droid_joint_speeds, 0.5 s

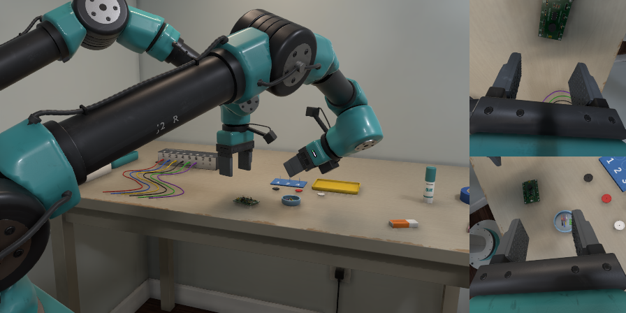R joints 0 63 51 38 69 76, 795 -118 116, 1 82 -58, 100 -2 0, 60. L joints -18 61 73 -24 55 -56, 750 50 88, 1 0 -100, -100 -1 -1, 66. Camera -128 -696 398, 74 63 -23, 65 -76 1

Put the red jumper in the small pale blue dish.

done
